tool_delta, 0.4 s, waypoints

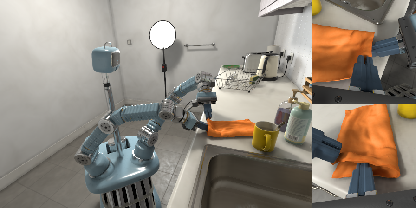R 214 430 679, 84 53 9, 10 0 -99, 0. L 232 393 725, -6 67 -74, -100 0 9, 3. Camera 1350, -3 39 92, 100 7 0

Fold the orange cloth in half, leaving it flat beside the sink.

R499500501500500500501 L474501521500500500501
